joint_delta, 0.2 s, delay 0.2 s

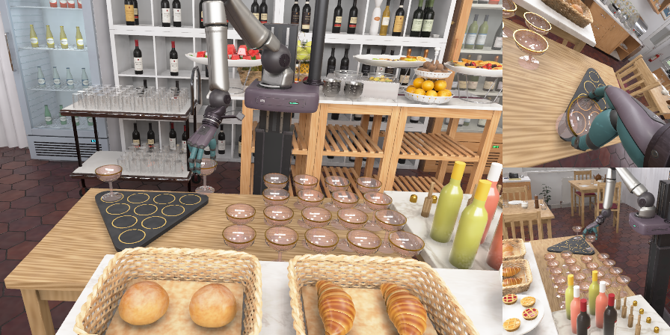R joints 47 50 12 128 -8 -32 -14, 404 -186 145, 0 0 -100, 94 -34 0, 76, tips 15 2 124, 24 94 125, 6 92 125, -10 42 56, -22 41 51. Torso joints 817. Base. Camera 1530 151 639, -91 -14 -39, -17 98 4

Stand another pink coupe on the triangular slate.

R623518530342396654546485t500521500i499489501m500487499r500502499l500500500 B500500500
